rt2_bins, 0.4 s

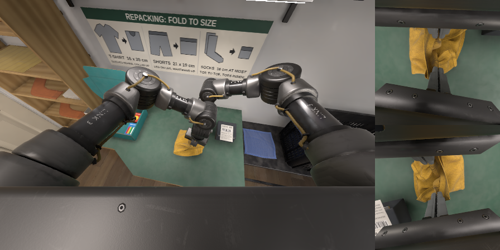R 503 -53 117, -9 15 -98, 19 97 13, 2. L 418 -37 117, 15 10 -98, -38 -91 -15, 2. Base. Head 0 57. Camera 120 -1 764, 54 0 -84, 0 -100 0

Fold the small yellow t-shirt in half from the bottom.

0 126 112 112 130 130 128 243 126 112 112 129 129 136 255 128 128 128 128 128
